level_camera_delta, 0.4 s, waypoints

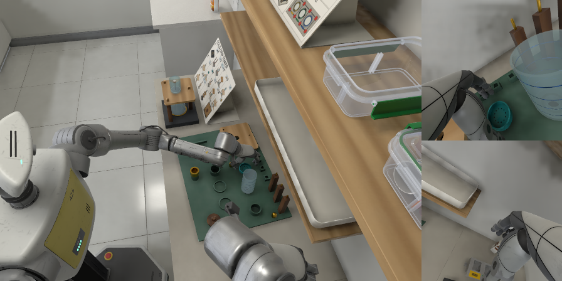R 146 671 172, 0 100 0, 100 0 1, 104, tips 9 -10 133, 25 112 135, 7 113 135, -11 113 131. L 171 1144 762, 0 100 0, -94 0 -34, 83, tips 11 -1 134, 25 -100 135, 7 -101 135, -11 -43 71. Base. Camera 1200, 0 78 62, 100 0 0

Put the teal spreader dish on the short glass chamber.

R500500500 L501516500500500500488t501494500i500506500m500505500r500500500 B500500500
